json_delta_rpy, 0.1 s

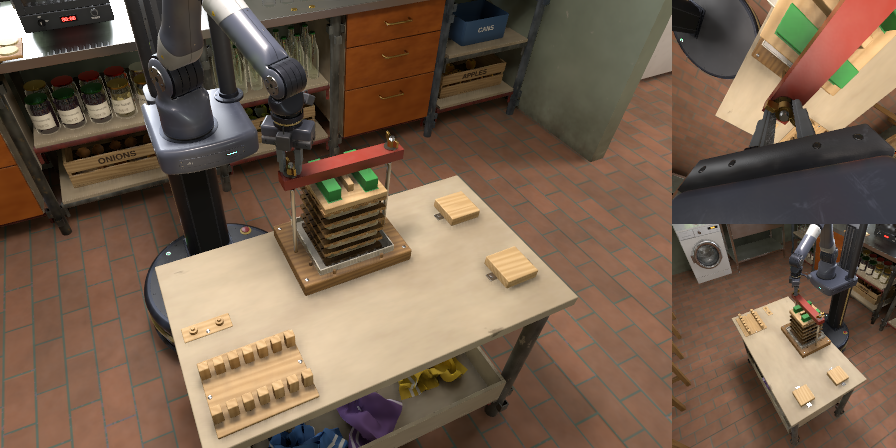R 454 163 332, 0 0 -100, 60 80 0, 27. Base. Camera 1335 -140 1055, -64 31 -70, 42 91 1

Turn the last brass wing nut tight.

{"arm": {"grip": 0.33}}
